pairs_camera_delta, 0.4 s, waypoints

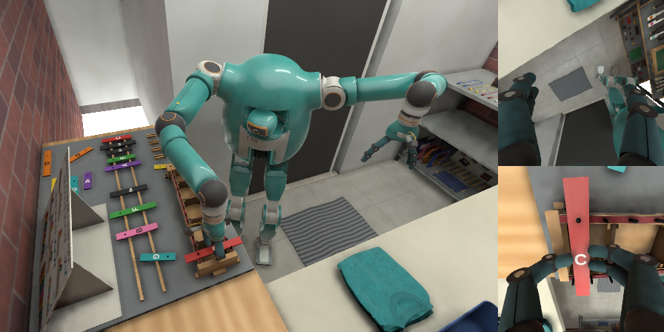R -103 246 868, -7 77 64, -43 -60 67, 19, tips 0 -19 130, 12 17 131, -12 17 131. L 449 -17 945, -8 76 65, -99 -11 2, 126, tips 0 75 145, 12 -74 147, -12 -74 147. Base. Camera 1646, 8 -76 -65

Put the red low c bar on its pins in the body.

R: position x=+0 y=-1 z=+0 rotation rx=+0.2 ry=-0.3 rz=-0.8 grip=+8 thumb thumb_x=+0 thumb_y=-4 thumb_z=+0 index index_x=+0 index_y=+4 index_z=+0 middle middle_x=+0 middle_y=+4 middle_z=+0 | L: position x=+1 y=+0 z=+0 rotation rx=-0.1 ry=+0.0 rz=+0.0 | base forward=+0 left=+0 turn_left=+0.0
